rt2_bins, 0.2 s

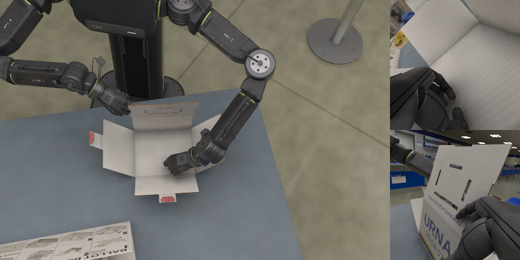R 357 108 170, -32 54 -78, 66 72 22, 52, tips 13 -4 104, 14 84 105, 5 37 62, -8 34 55, -18 33 50. L 473 275 -2, -5 -1 -100, -25 97 0, 6, tips 15 -26 88, 15 -53 89, 6 -36 60, -8 -34 54, -18 -33 49. Base. Camera 1067 343 1489, -44 -2 -90, -16 98 6

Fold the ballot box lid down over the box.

0 132 130 121 119 121 126 89 128 128 128 127 127 128 128 128 128 128 128 128 128 128 128 128 128 128 128 128 128 219 128 128 128 128 128 128 128 128 128 128 128 129 128 128 128 128 128 128
